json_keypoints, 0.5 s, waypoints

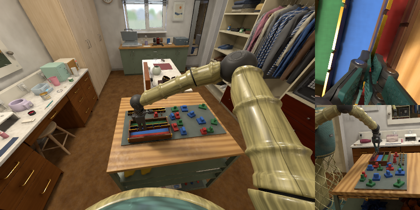R 625 158 102, 1 -4 -100, -98 -22 -1, 4. Base. Camera 135 7 720, 77 7 -63, 9 -100 0
{"arm": {"points": [623.4, 162.1, 221.6, 636.7, 160.5, 101.8, 613.2, 155.2, 101.7]}, "base": [0.0, 0.0, 0.000]}

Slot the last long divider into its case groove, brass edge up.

{"arm": {"points": [623.5, 164.0, 212.5, 634.9, 161.8, 92.7, 615.4, 157.4, 92.6]}}
